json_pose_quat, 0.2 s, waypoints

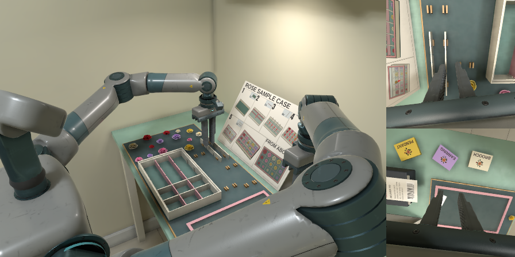R 627 -256 173, 1 0 -100, -99 13 -1, 34. L 703 251 78, -1 0 -100, -100 0 1, 22. Base. Camera 76 -582 727, 48 73 -49, 82 -57 -5
{"right": {"position": [0.627, -0.256, 0.173], "rotation": [0.003, -0.659, 0.752, -0.001], "gripper": 0.034}, "left": {"position": [0.703, 0.251, 0.078], "rotation": [0.005, 0.709, -0.705, -0.002], "gripper": 0.022}, "base": [0.000, 0.000, 0.000]}

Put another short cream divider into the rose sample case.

{"left": {"position": [0.718, 0.259, 0.062], "rotation": [0.000, 0.657, -0.754, 0.000]}}
